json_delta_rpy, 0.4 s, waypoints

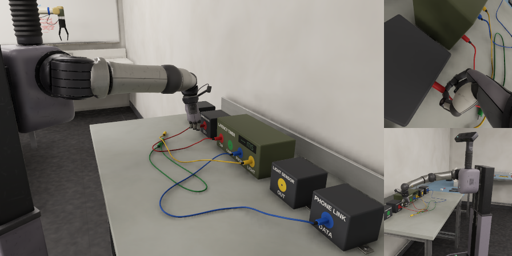R 621 -101 858, 39 29 -87, -58 -65 -48, 0, tips 13 31 91, 16 44 92, 6 38 53, -8 36 47. Base. Camera -336 -860 1292, 73 60 -33, 63 -78 -1

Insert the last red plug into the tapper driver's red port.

{"arm": {"position": {"x": 11.9, "y": -8.3, "z": 2.0}, "rotation": {"roll": -0.2, "pitch": -0.5, "yaw": -0.5}, "thumb": {"thumb_x": 3.4, "thumb_y": 10.9, "thumb_z": -6.0}, "index": {"index_x": 1.9, "index_y": -9.6, "index_z": -6.5}, "middle": {"middle_x": 0.0, "middle_y": 0.0, "middle_z": -0.1}, "ring": {"ring_x": 0.0, "ring_y": 0.0, "ring_z": -0.1}}, "base": {"forward": -0.5, "left": -0.1, "turn_left": 0.0}}
